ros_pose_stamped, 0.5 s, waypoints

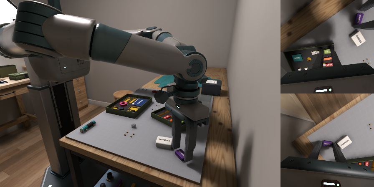R 768 -207 853, 0 0 -100, -76 65 0, 48. L 724 -40 855, 0 0 -100, -40 -92 0, 27. Base. Camera 838 -605 1180, -43 84 -34, 89 45 -4
right_pose: {position: {x: 0.7682, y: -0.2067, z: 0.8532}, orientation: {x: -0.419, y: 0.908, z: 0.001, w: 0.000}}
right_gripper: {position: 0.0480}
left_pose: {position: {x: 0.7240, y: -0.0403, z: 0.8554}, orientation: {x: -0.979, y: 0.204, z: 0.001, w: 0.000}}
left_gripper: {position: 0.0269}
base: {forward: 0.0000, left: 0.0000, turn_left: 0.000}

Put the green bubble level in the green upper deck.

right_pose: {position: {x: 0.7680, y: -0.2071, z: 0.8480}, orientation: {x: -0.419, y: 0.908, z: -0.001, w: -0.002}}
left_pose: {position: {x: 0.7241, y: -0.0406, z: 0.8555}, orientation: {x: -0.980, y: 0.200, z: 0.000, w: 0.004}}
left_gripper: {position: 0.0000}
base: {forward: -0.0003, left: 0.0003, turn_left: 0.000}
